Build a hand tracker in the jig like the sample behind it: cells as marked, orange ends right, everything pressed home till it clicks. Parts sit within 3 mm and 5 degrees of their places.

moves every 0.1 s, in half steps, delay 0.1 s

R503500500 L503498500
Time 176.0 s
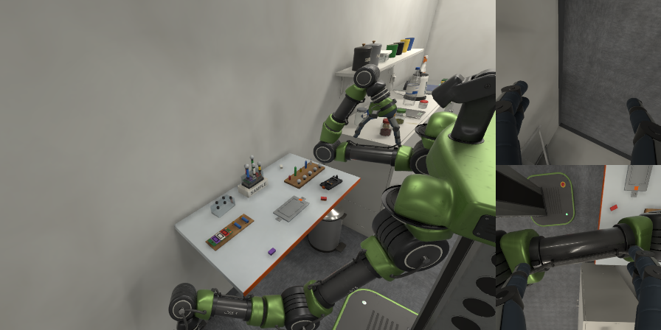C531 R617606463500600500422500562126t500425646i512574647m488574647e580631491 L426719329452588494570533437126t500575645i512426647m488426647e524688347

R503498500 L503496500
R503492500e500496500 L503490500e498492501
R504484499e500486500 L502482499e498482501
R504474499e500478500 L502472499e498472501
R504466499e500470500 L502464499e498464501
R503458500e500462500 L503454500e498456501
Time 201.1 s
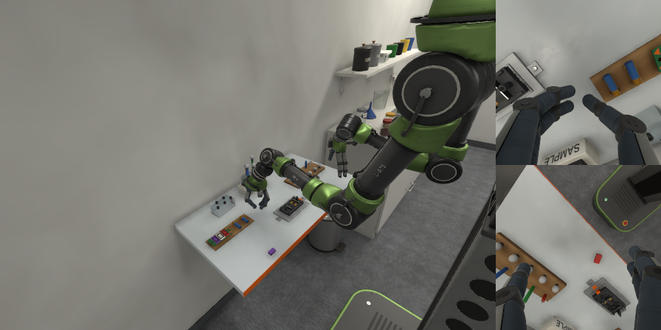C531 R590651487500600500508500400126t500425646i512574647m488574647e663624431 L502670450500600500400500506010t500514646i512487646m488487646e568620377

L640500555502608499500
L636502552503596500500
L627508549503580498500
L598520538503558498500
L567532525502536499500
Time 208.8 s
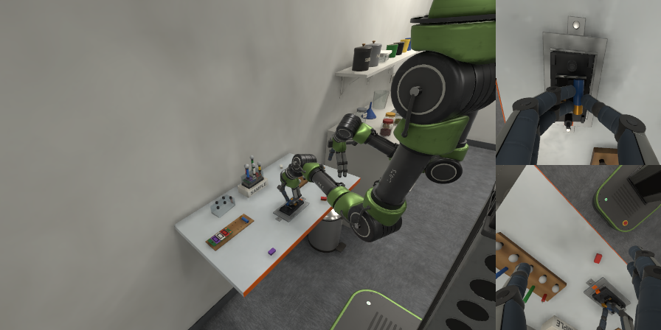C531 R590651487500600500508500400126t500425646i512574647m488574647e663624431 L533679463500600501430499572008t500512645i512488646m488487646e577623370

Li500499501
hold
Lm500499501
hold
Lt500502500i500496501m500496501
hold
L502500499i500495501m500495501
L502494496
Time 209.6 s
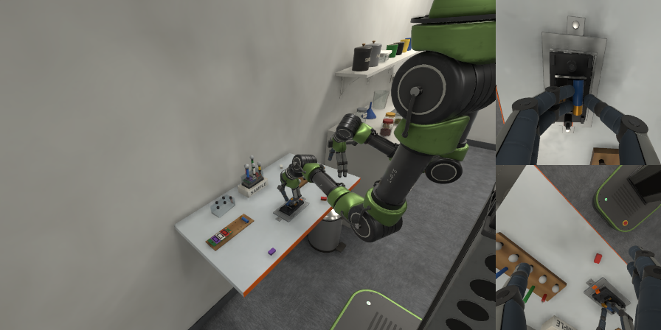C531 R590652487500600500508500400126t500425646i512574647m488574647e663624431 L533679464500600501430499572014t500516646i512486646m488486646e577623370

L502486496499500498500t500495500i500503501m500498501
L502484496i500505500
L500484497t500495500i500507499m500501500
Lt500495500i500507499
L502498499t500495500i500506500
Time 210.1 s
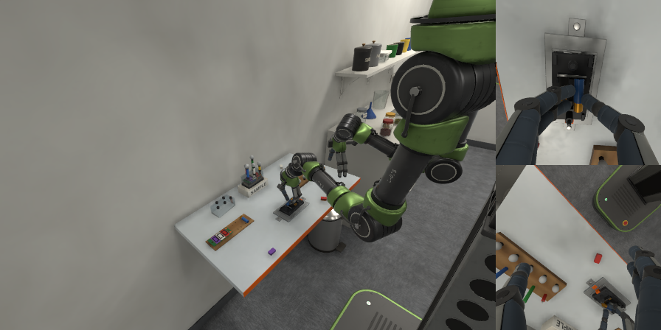C531 R590651487500600500508500400126t500425646i512574647m488574647e663624431 L533676463500600500430500572008t500512646i512489647m488484647e577623370

L502504499t500495500i500505500
L502508499t500496499i500502499m500505499
L502514499t500488494i500510496m500513496
L500518497t500489494i500508496m500511496
L500522497t500495498i500506498m500504499
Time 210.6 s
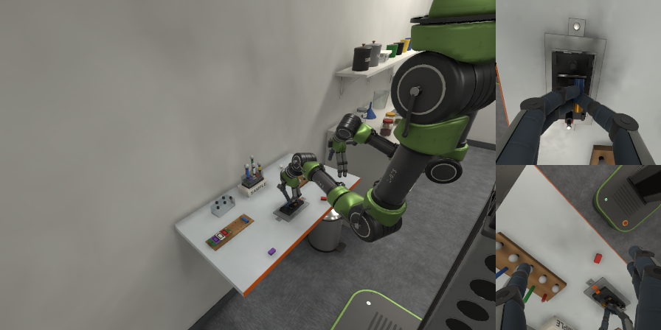C531 R590651487500600500508500400126t500425646i512574647m488574647e663624431 L533677463500600501430500572000t500505645i512493647m488491645e577623370

L500526497t500497499i500505498m500499501
L500524497
hold
hold
hold
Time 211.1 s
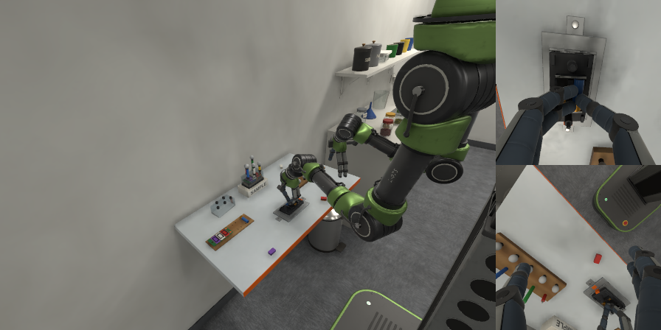C531 R590651487500600500508500400126t500425646i512574647m488574647e663624431 L533678464500600501430499572000t500505644i512491647m488490646e576622370

L503504493
L503488493
L502480496
L498472497500498500500t500497499
L479458491500484500500t500503500i500499499m500497500
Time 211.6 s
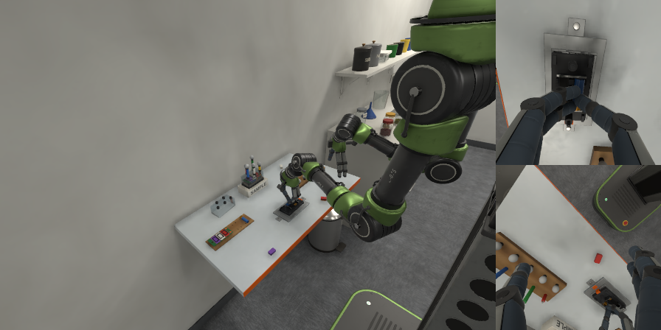C531 R590652487500600500508500400126t500425646i512574647m488574647e663624431 L532676463500600500430500571000t500503644i512495646m488491646e577623370

L452448481500464500500t500512501i500490500m500492500
L413454469500434500500t500517502i500485501m500489501
L382472459500408500500t500515501m500491501
L365488456498390501500
L362496456498382501500
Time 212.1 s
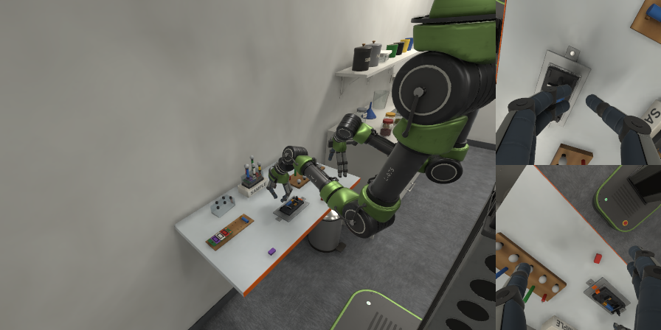C531 R590651487500600500508500400126t500425646i512574647m488574647e663624431 L515669457501600500405501532024t500521645i512481647m488480646e572621375

L364498455498380501500
L367500455498380501500m500499500
L369512454498384501500
L376528458498394501500
L407548466498418501500
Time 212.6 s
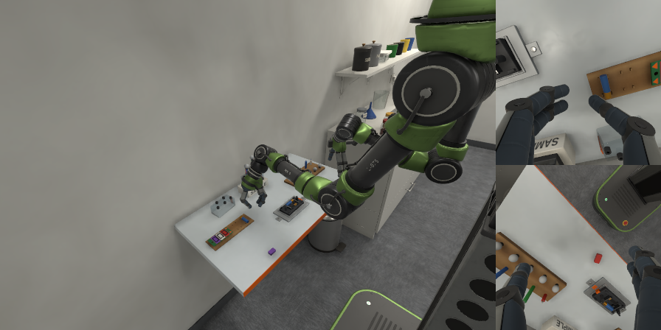C531 R590651487500600500508500400126t500425646i512574647m488574647e663624431 L487671448501600501413501450026t500522645i512480647m488479647e556613389

L440560479498444504500
L475548489500470503500
L491524494500486503500
L500506497
hold
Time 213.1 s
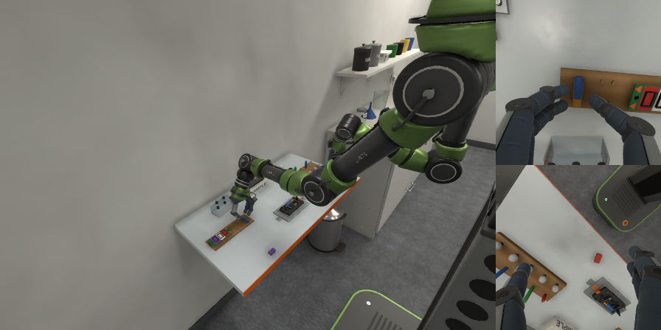C531 R590651487500600500508500400126t500425646i512574647m488574647e663624431 L479679446500600500429500430026t500522645i512480647m488479647e548608394

hold
hold
hold
L500514500
L500528500t500496500i500505499m500504500
L500532500i500506499m500505500
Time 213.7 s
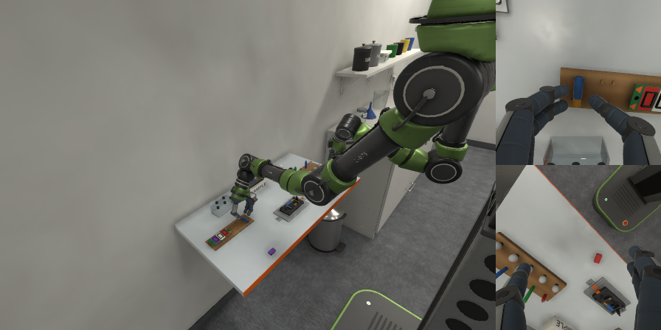C531 R590652487500600500508500400126t500425646i512574647m488574647e663624431 L479681446500600500429500430026t500522645i512480647m488479647e548607395

L502526499t500496500i500506500m500505500
L502514499t500496500i500504500m500505500
L502506499t500498500i500499500m500501500
Lt500496499i500503499m500503499
Lt500496498i500504498m500504498
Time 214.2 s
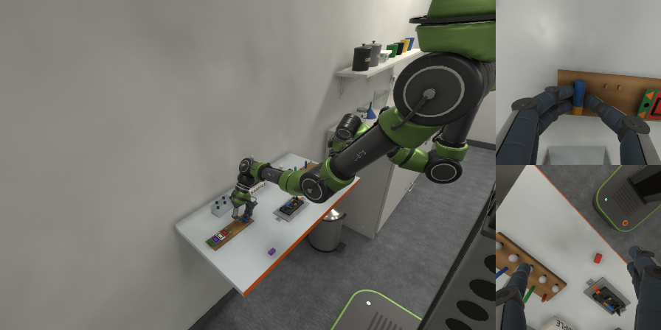C531 R590651487500600500508500400126t500425646i512574647m488574647e663624431 L479685446500600500429500430015t500517645i512485646m488485647e547607395

Lt500496499m500504499
Lt500497499
L500490497t500497499i500504499m500504499
L500476497t500496498
L504454499500506500500t500495498i500504499m500505498
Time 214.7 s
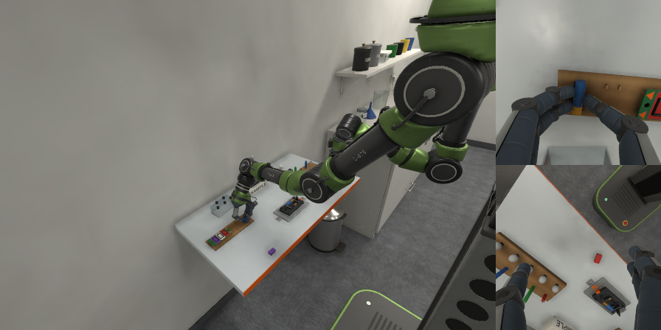C531 R590652487500600500508500400126t500425646i512574647m488574647e663624431 L479684446500600500429500430010t500514644i512488645m488487646e547607395

L511432502500518500500t500494498i500505499m500505498
L536424506500540503500t500494498i500506498m500506498
L571426513498564504500t500493498m500507498
L606444520497584507500t500492497i500507497
L626464525499598508500t500491496i500508497m500508497
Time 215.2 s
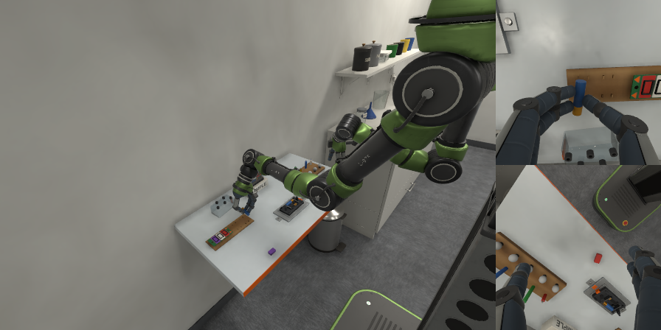C531 R590652487500600500508500400126t500425646i512574647m488574647e663624431 L486671448498600500414498450008t500513644i512488646m488488646e558614387

L637484527500604510500t500490496i500509497
L637494527501608509500m500509497
L639498526503608508500t500489495i500510496m500510496
L640500527503606508500
L637506527505598506500
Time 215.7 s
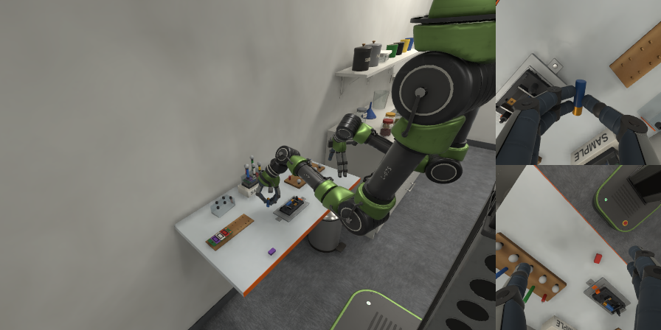C531 R590652487500600500508500400126t500425646i512574647m488574647e663624431 L514668454493600503403492522008t500513644i512489646m488488646e575623370

L629518525506586505500t500490497i500509497m500509497
L604534521505566504500
L571548513503544500500
L539544506502524499500t500492497i500508497m500508497
L516530501502512499500t500496498i500505498m500505498
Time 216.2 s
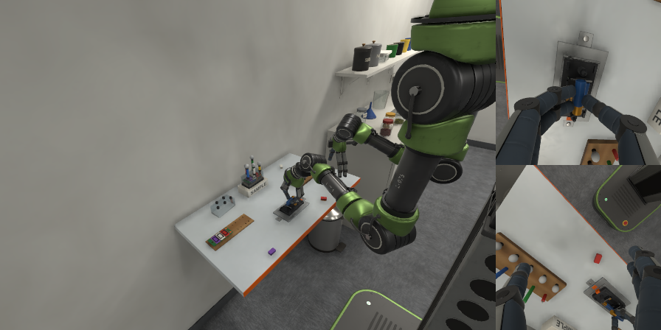C531 R590651487500600500508500400126t500425646i512574647m488574647e663624431 L536674459492599509427488567008t500513644i512489646m488488646e581624360

Lt500499500i500502499m500502499
Lt500499500i500501499m500501499
L502500499502500499500t500499500
Lt500501501i500498501m500498501
L502498499i500497501
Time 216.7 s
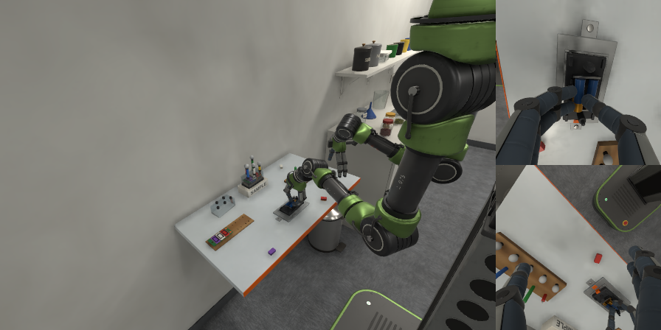C531 R590652487500600500508500400126t500425646i512574647m488574647e663624431 L537677459493599510429488569007t500513645i512490645m488489645e581624359

hold
L502494499497502502500
L503492500494504505500
L504494502
L503500500
L502508499
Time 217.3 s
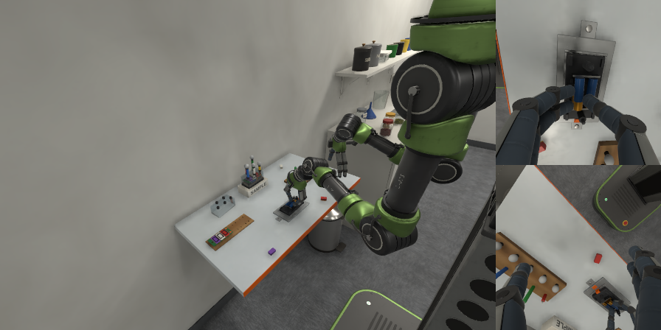C531 R590652487500600500508500400126t500425646i512574647m488574647e663624431 L537676459491599508430488571011t500514646i512487646m488487647e581624360

L502512499
L502512499
L502508499
hold
hold
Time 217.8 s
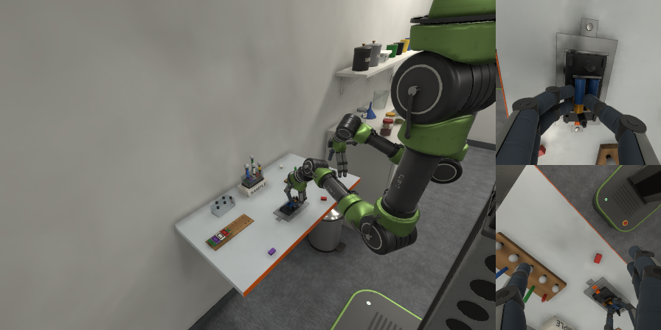C531 R590651487500600500508500400126t500425646i512574647m488574647e663624431 L537678459491599508430488571011t500514646i512487646m488487647e581624361

Lt500503500i500497500m500497500
L500498497t500504500
L499492498493500493500m500498500
L496484498488500487500t500501500i500504500m500505500
L497482500487500485500
L497484500491500487500i500505500m500505500
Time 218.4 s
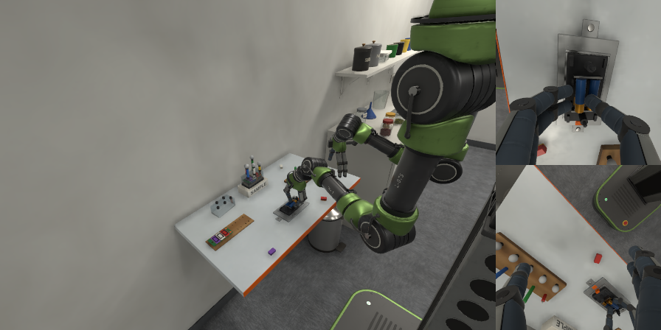C531 R590652487500600500508500400126t500425646i512574647m488574647e663624431 L537677459496600504430494571014t500517645i512486647m488487647e580624364

L499492498i500505500m500506500
L499498498498500497500i500505500m500505500
L500504497i500505500m500506500
L502508499i500505500
L502512499t500492497i500505497m500506497
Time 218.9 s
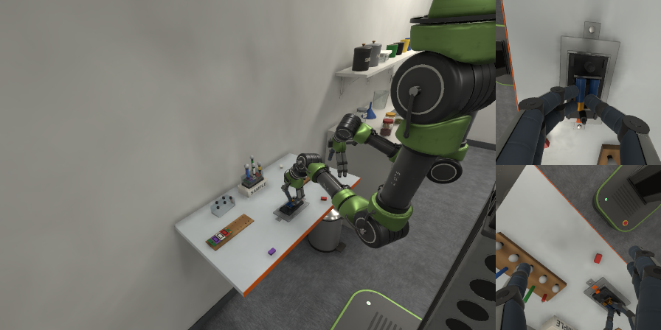C531 R590651487500600500508500400126t500425646i512574647m488574647e663624431 L536676459500600500430500571006t500517645i512493647m488494647e579623365

L502516499t500497500i500502500m500501500
L502520499t500497501
L500522497t500498501i500497501
Lt500496498i500504498m500504498
Lt500497498m500505498
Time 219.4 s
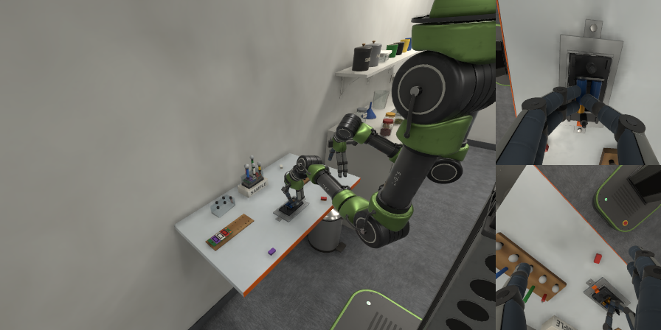C531 R590651487500600500508500400126t500425646i512574647m488574647e663624431 L537678459500600500430500571000t500512645i512494646m488495647e579623365

L499514498t500499499i500506498m500507497
hold
hold
L498496501
L498484504
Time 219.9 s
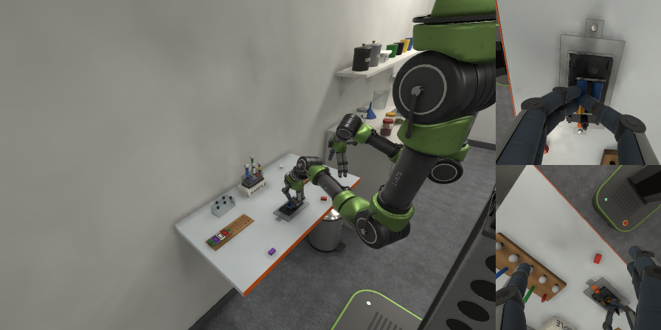C531 R590651487500600500508500400126t500425646i512574647m488574647e663624431 L537679459500600500430500571000t500511644i512495646m488494646e579623365

L498482504
Li500503499m500504499
L498496501t500499500
L500504500
L500514500
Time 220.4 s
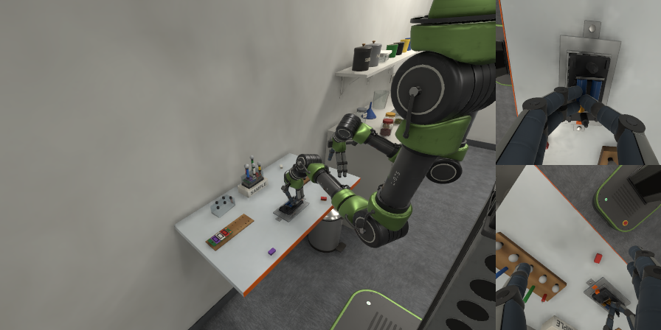C531 R590651487500600500508500400126t500425646i512574647m488574647e663624431 L536677459500600500430500571000t500510644i512496646m488496646e579623366

L500518500m500504498
L498522501
L498524501
L498524501
hold
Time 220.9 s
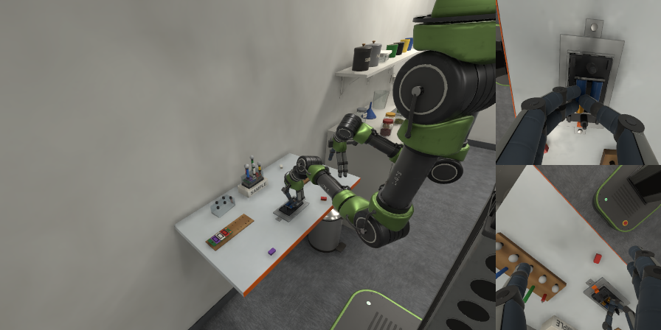C531 R590651487500600500508500400126t500425646i512574647m488574647e663624431 L537679459500600500430500571000t500509643i512494647m488494646e579623366

hold
hold
L497498500
L497482500
L498474501
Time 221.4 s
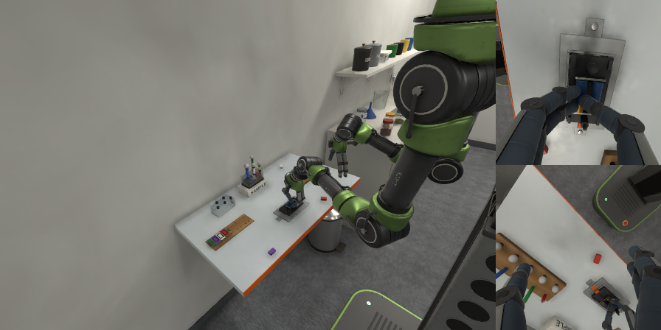C531 R590652487500600500508500400126t500425646i512574647m488574647e663624431 L537679459500600500430500571000t500510643i512495646m488495646e579623366

L496468501i500503499m500504499
L485462493500494500500t500513504i500488503m500489503
L471456484500486500500t500538505i500459505m500459505
L455458475500480500500t500553502i500442501m500441501
L442468470500476500500t500543498i500451497m500450497
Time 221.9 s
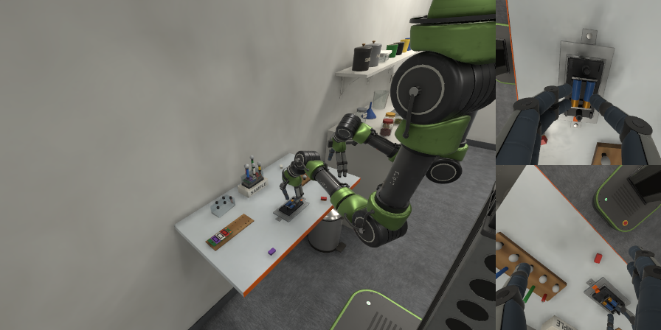C531 R590651487500600500508500400126t500425646i512574647m488574647e663624431 L532671458500600500426500567063t500543649i512462651m488463651e578623366

L435480468500472500500m500471495
L429490467500468500500
L429496467500464500500
L428498465500462503500
L431498466500462503500
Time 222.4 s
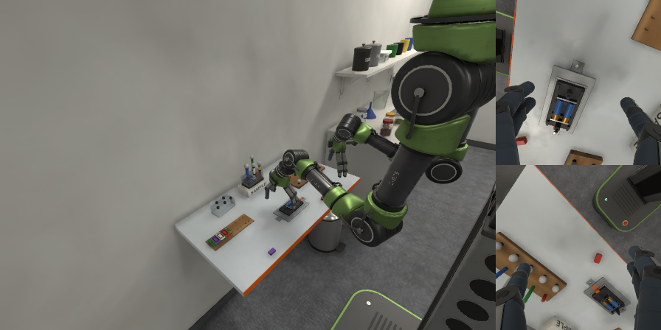C531 R590651487500600500508500400126t500425646i512574647m488574647e663624431 L518669451501600500412501548115t500567646i512434647m488434647e575623368

L431498466498460501500
L431500466500458500500
L428500465500456500500
L428500465498456501500
L429498467498456501500
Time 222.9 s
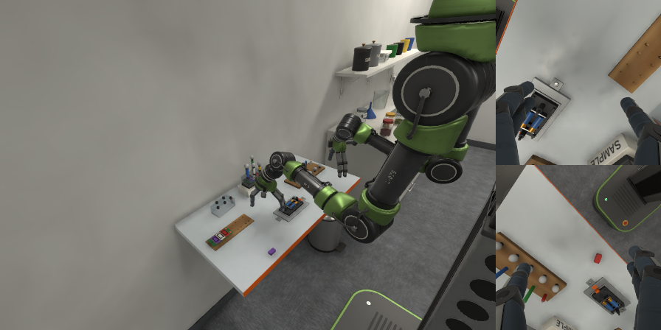C531 R590651487500600500508500400126t500425646i512574647m488574647e663624431 L503669444501600500402501520116t500567646i512434647m488434647e571622371

L429498467500456503500
L430498464501454502500
L431498466500454500500
L429498467500454500500
L429498467498456501500
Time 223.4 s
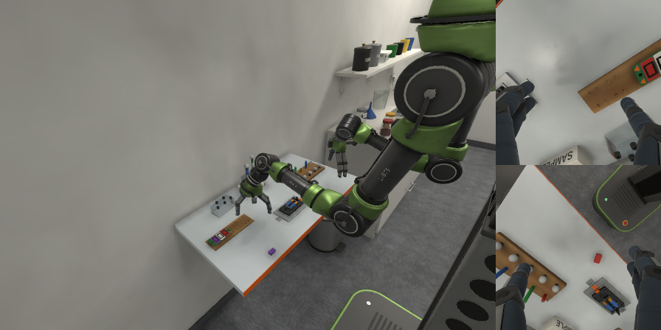C531 R590651487500600500508500400126t500425646i512574647m488574647e663624431 L488669437501600500401501487116t500567646i512434647m488434647e564620375

L429498467498456501500
L431498466498456501500
L431498466500458500500
L430498464500460500500
L429498467500462500500
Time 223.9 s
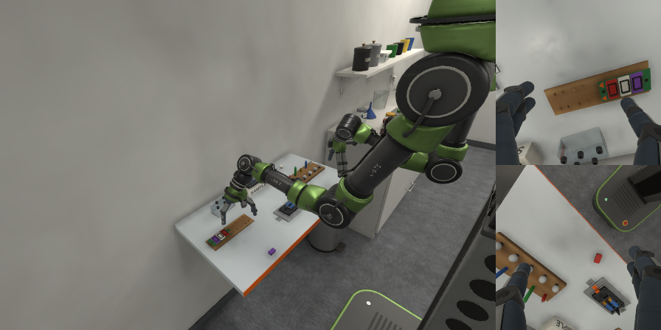C531 R590651487500600500508500400126t500425646i512574647m488574647e663624431 L473669430501600500410501457116t500567646i512434647m488434647e554616380

L431502466498464501500
L432506467500466503500
L436520469500468503500
L443532472500472500500
L458548479500476500500
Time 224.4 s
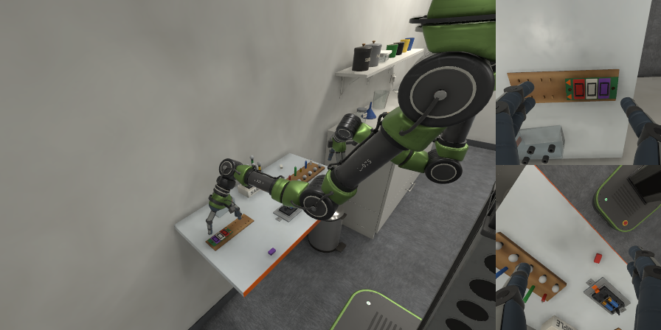C531 R590651487500600500508500400126t500425646i512574647m488574647e663624431 L459672424500600500423500437116t500567646i512434647m488434647e542610384

L471552484500482500500
L486540491500488500500
hold
L500506497
hold
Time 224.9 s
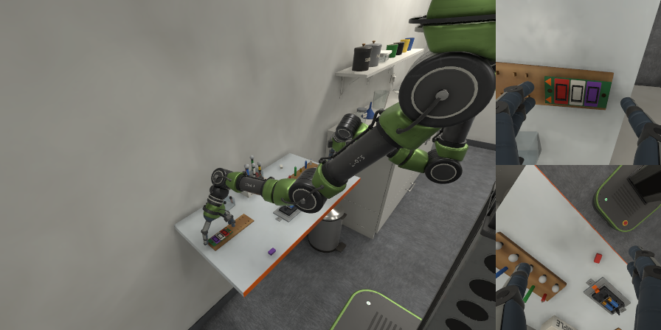C531 R590651487500600500508500400126t500425646i512574647m488574647e663624431 L455679422501600500428501430116t500567646i512434647m488434647e537606386

hold
hold
L502514503500500503500
L501528504t500497500i500504500m500504500
L502532503t500489500i500512500m500512500
L503524500t500489500i500512500m500512500
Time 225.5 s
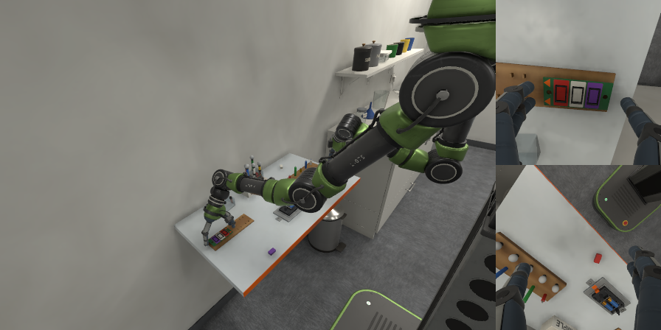C531 R590651487500600500508500400126t500425646i512574647m488574647e663624431 L455682422500600500428500430111t500565646i512437647m488437647e537605387

L503512500t500499500i500501500m500501500
Lt500497500i500502500m500503500
L502502499
Lt500495500i500504500
Lt500495500i500504500m500504500
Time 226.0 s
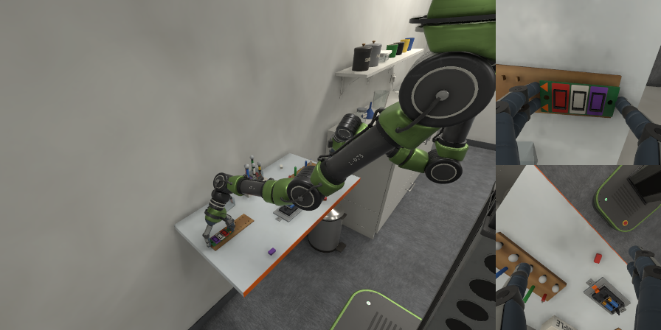C531 R590651487500600500508500400126t500425646i512574647m488574647e663624431 L455685423500600500428500430097t500558646i512444646m488444646e536605387

Lm500505501
L502490499i500505501
L502478499
L506464501
L515456504501500502500
L531454512
